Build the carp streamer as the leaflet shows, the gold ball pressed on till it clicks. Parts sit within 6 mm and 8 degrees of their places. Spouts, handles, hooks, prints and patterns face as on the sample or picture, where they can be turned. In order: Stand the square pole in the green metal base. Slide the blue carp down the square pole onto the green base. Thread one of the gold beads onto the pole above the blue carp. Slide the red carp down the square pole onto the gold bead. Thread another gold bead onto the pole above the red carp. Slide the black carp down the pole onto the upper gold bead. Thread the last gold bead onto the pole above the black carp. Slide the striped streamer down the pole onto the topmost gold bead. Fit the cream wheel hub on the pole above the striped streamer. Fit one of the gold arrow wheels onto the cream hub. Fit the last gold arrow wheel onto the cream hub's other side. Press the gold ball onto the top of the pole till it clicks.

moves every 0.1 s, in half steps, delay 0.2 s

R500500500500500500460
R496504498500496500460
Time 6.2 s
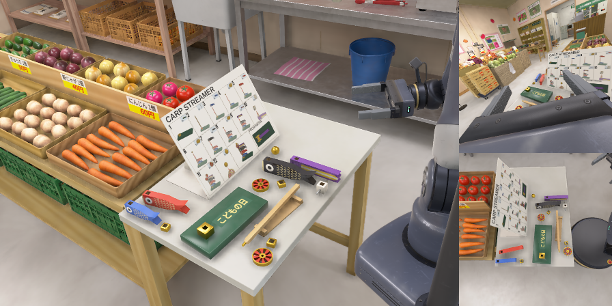C536 R563651500401508509509497600110e608576454

R490510495502490498460
R483518492504480498460
R475526490506472497460
R471532489508468497460
R471532487510466497464
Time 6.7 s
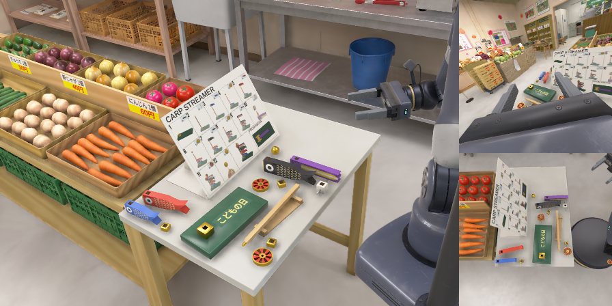C536 R560654499400509498497495600075e608577458

R475530486510464497500
R477528484512464497500
R479528486514466497500
R481526486514466499500
R483524487514466501500
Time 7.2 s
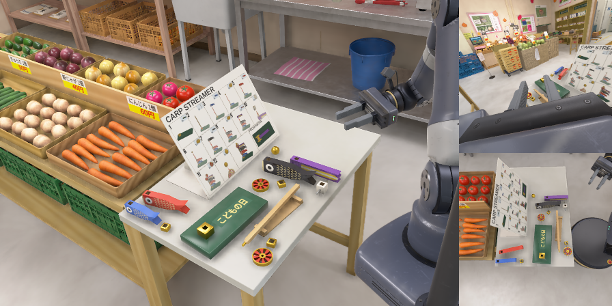C536 R553662495407514467465485592034e605583471

R485524487516466501500
R487524489516466501500
R489524489516466501500
R491522491516466501500
R491520491516466503500
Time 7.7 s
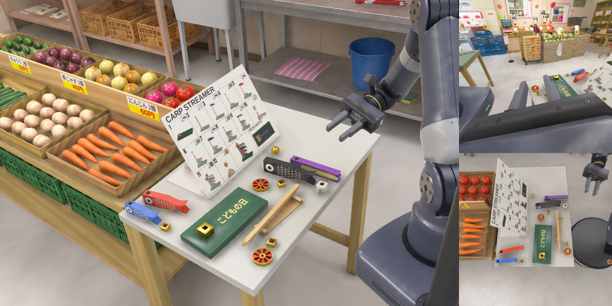C536 R549669492422520441438473573034e598588480

R493520491516468503500
R493522493516466503500
R495520494516466503500
R495518494514466503500
R497518494514466505500
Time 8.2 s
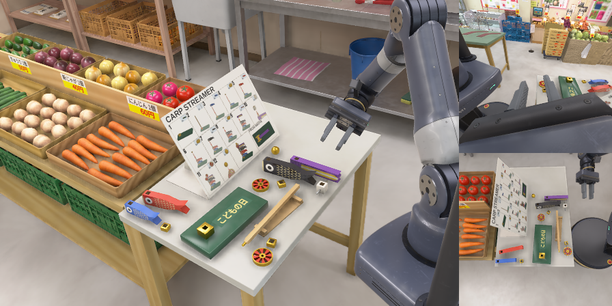C536 R546675490444528422419462544034e590593486

R496518496514466505500
R496518496514466503500
R496518498514466503500
R498516498514466503500
R498516498514466503500
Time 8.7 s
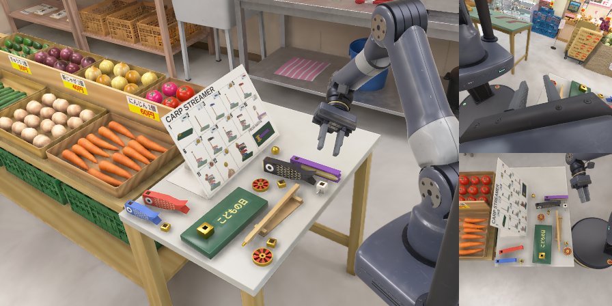C536 R545680489470538412411455511034e581596488

R498516498512464503500
R496514498512464503500
R496514500512464503500
R498514500512464503500
R498514500512466501500
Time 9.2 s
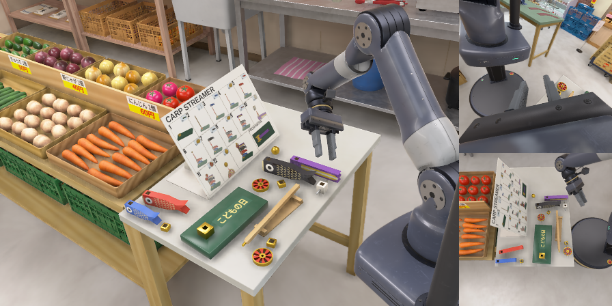C536 R544685489499548412415453475034e572599487

R498512500514464501500
R498512502512464501500
R498512502512466499500
R498514502512464499500
R496512504512464499500
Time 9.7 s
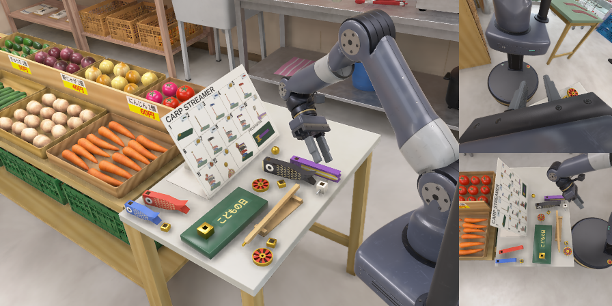C536 R543689490527558423429457444034e563600484

R496512504512464499500
R498512504512464499500
R497512506512466497500
R495514508514466497500
R493514507514464497500
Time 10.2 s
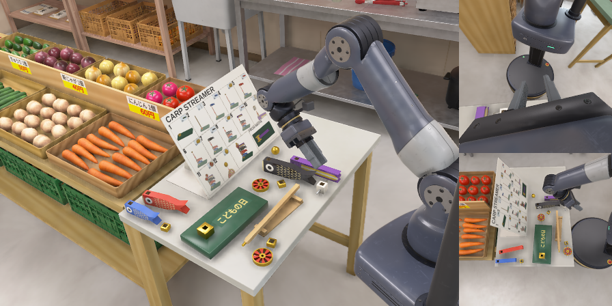C536 R542692491551565443453466419034e555601478

R493514507512464499500
R493514509512466499500
R491514509512466497500
R489514511512464497500
R487514511512464499500
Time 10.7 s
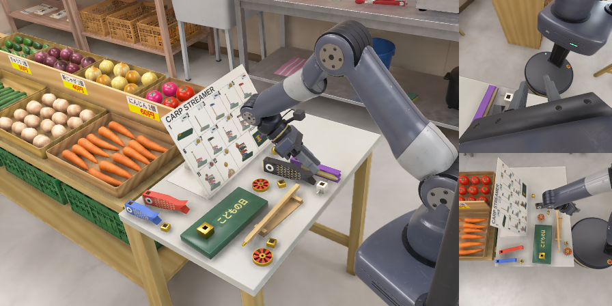C536 R539697494567569472482478404034e548601472

R485516511512466499500
R483518513512464499500
R481518512510464499500
R479518510510464499500
R477520510510464499500
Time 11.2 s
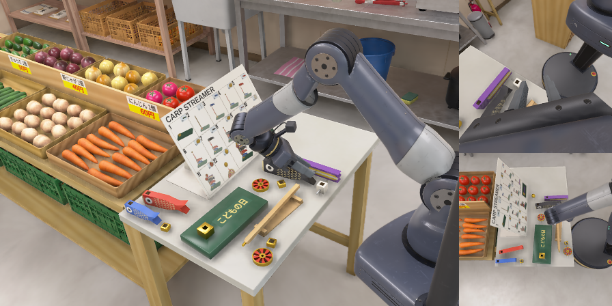C536 R534701497572569504516489402034e542602465

R473520510510464501500
R471522508508464501500
R469524505506464501500
R468528503506462501500
R466530499506462501500
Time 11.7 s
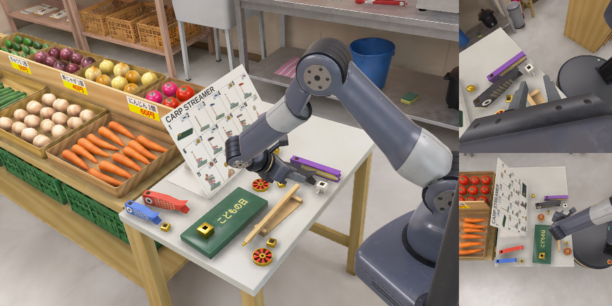C536 R527707500566567534548497412034e536604458

R466530497504464500500
R468532495502466500500
R472530496500472500500
R480522494500480500500
R492512497500488500500
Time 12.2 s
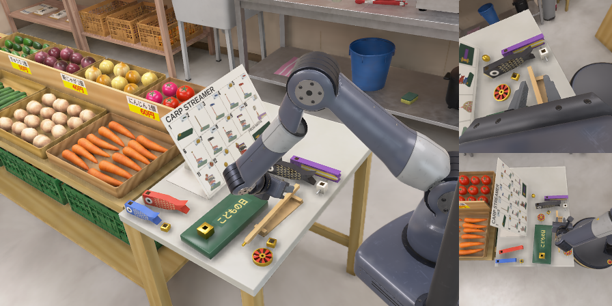C536 R517716499551565557574500433034e530608452

R498504498
hold
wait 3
R504498500
R504496500
R504496500
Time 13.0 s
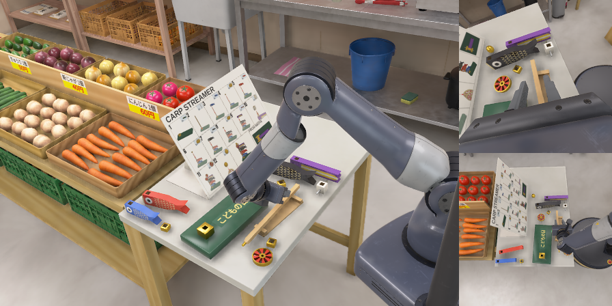C536 R515719498547564560579500439034e528610451

hold
hold
R502502502
R503514506502500502500
R505528510502500504500
R509538513
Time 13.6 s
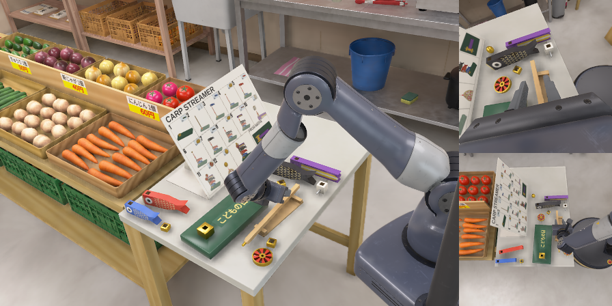C536 R515719499547564560579500439034e528610451

R513542515500500502500
R513536513
R509526509
R507520507
R507516507
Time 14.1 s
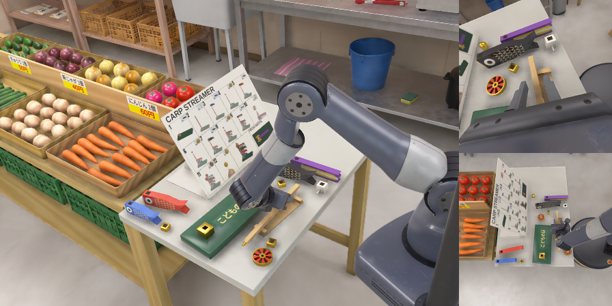C536 R517728502546565561579502439034e525616455

R506508504
R502502500
hold
R502498500500500500465
R502498500
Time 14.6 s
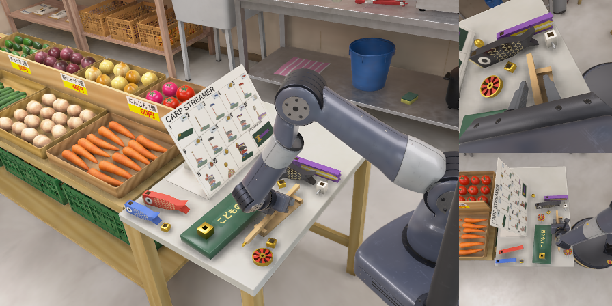C536 R518732504546565561579502439034e524619456

hold
hold
hold
hold
R502496500
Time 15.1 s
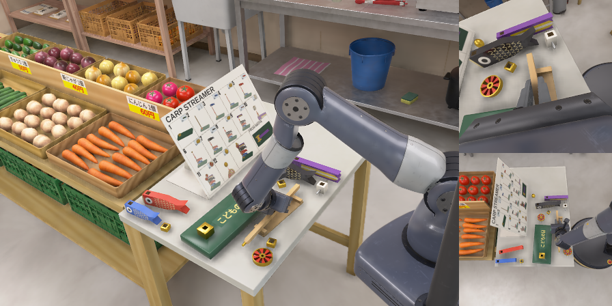C536 R518732504546565561579502439012e524619456

R502484500
R500468500500500502500
R494458496496500506500
R489454493489500507500
R479458488483502513500
R471466481476502520500
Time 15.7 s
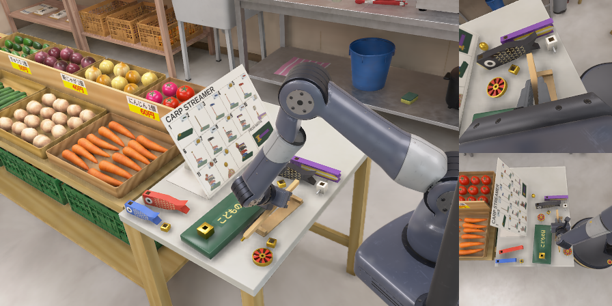C536 R517726503544567560579502439012e527614455

R466472479474502522500
R464474479474504522500
R460476478476504522500
R458476478476504524500
R460478480476502522500
